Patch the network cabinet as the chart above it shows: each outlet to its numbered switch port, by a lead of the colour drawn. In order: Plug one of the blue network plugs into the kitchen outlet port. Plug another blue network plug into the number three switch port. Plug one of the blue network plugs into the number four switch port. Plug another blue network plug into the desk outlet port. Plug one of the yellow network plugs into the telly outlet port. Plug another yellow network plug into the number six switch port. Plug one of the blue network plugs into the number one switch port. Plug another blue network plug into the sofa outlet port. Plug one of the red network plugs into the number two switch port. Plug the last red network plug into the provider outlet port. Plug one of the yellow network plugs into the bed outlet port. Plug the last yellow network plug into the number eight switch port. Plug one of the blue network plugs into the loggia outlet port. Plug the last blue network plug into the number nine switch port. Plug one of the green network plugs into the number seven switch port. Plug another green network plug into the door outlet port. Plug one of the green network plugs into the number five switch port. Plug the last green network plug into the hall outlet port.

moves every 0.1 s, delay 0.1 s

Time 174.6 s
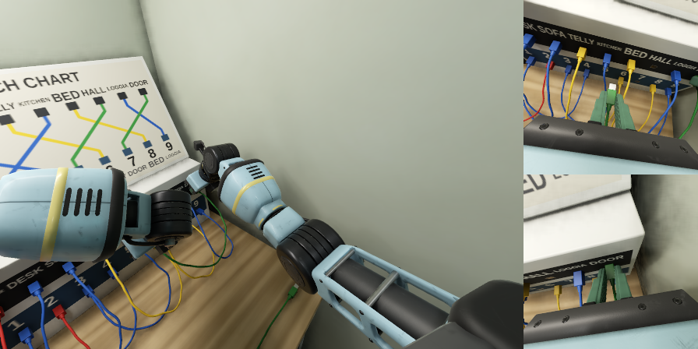C534 R447611390448576539560500580015e522583310 L434603335446574540560500580015e410528271 E478534

R502500498
R502500497
R501500498
R499500500
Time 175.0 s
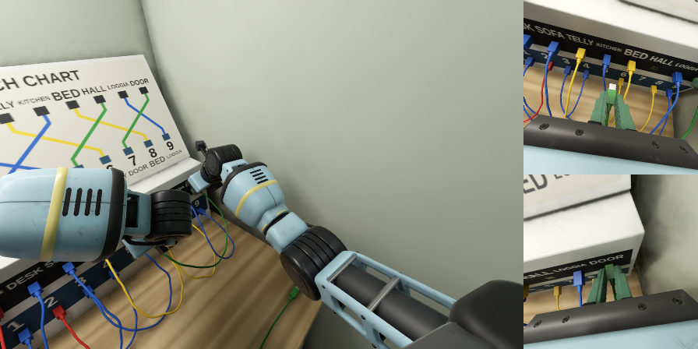C534 R449611389447575540560499580015e525587308 L435603335446574540560500580015e411527269 E478534

R497500501
R496500502
hold
hold
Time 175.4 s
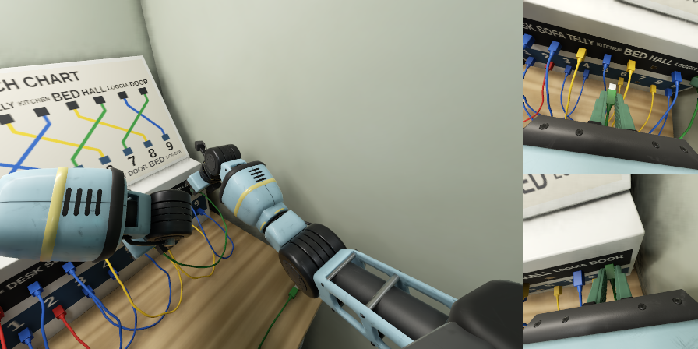C534 R448611389448575540560500580015e523585309 L434603335446574540560500580015e410528270 E478534

R497500502500500501510
hold
R499501501
hold
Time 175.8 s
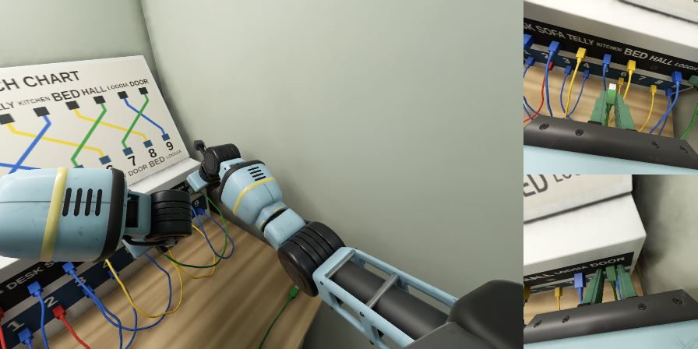C534 R447611390447575539560500580025e523584309 L435603335446574540560500580015e411527270 E478534

R503499499
R508491495501500501500
R514483490 L500500501
R525483483501502501500 L502500503
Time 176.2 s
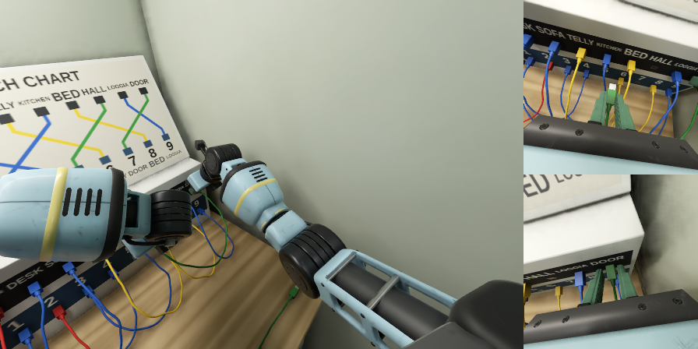C534 R449609389447575540560500580025e525587308 L435603335446574540560500580015e411527270 E478534

R534487476500505501500 L504500506
R541495472500509501500 L506500511499500499500
R544500471500511500500 L508500515
R545505470499513500500 L508501517
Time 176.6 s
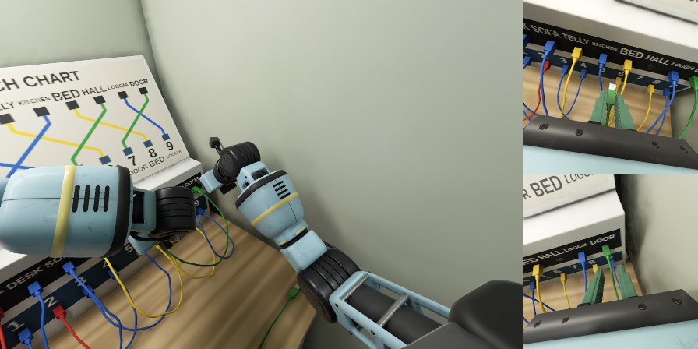C534 R462603379449573545566500575025e534600304 L436603338446574540560500580015e413528271 E478534

R544505470499514500500 L509501518
R545505470499514500500 L509500519
R545505470499514500500 L510500519
R545506470499514499500 L510500520
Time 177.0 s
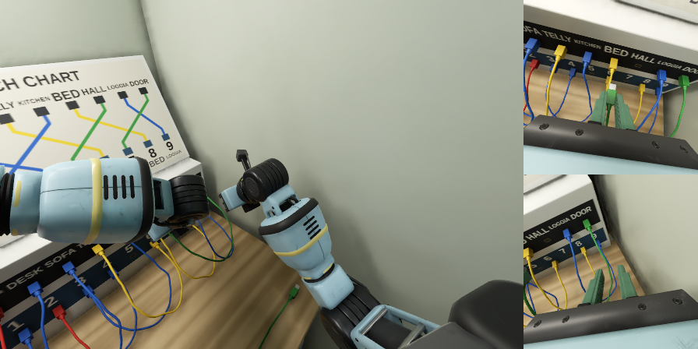C534 R482605366458573554579501561025e545614294 L440603346447575539559500580015e419532274 E478534

R545506470499514499500 L510502521
R539505474500512500500 L506513521
R531504479500509500500 L501526520
R518503488499506500500 L494536516
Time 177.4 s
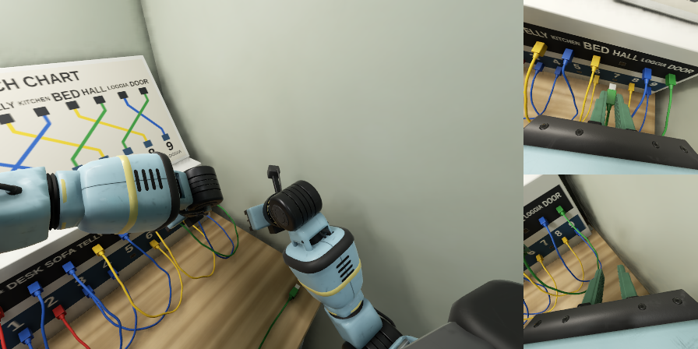C534 R500607354469573561590501544025e554623283 L444605355447575539559500580015e427537278 E478534

R507501496 L490540511
L488539508500501500500
L489536508
L490530507
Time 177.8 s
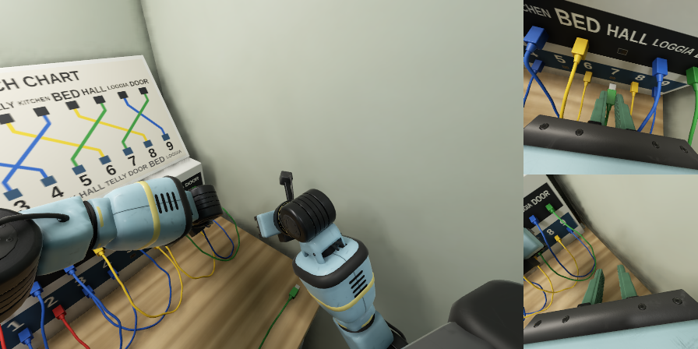C534 R505607350472574562592501540025e556624280 L440622360447575539560500580015e431550279 E478534

L492524506e502525499
L495513504
L497505501
hold
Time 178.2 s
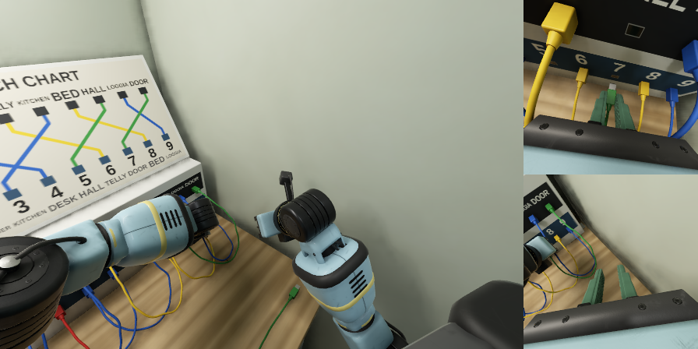C534 R505607350473574562592501540025e556624280 L437632362447575539560500580015e432560279 E478534

hold
R500501500
hold
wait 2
L498499503501500500500
